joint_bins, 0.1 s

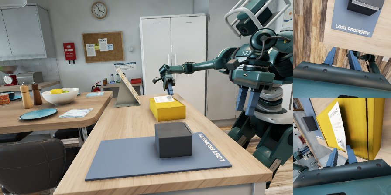R joints 76 50 -76 96 119 -65 32, 473 -109 100, -6 72 -69, 7 -69 -72, 28. L joints 53 98 -39 126 97 -91 31, 334 400 153, 17 0 -98, 0 -100 0, 40. Torso joints 382. Base. Camera 657 887 328, -3 -97 -23, -100 5 -6

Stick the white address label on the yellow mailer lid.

139 120 120 131 111 118 146 65 128 128 128 128 128 128 128 92 128 128 128 128
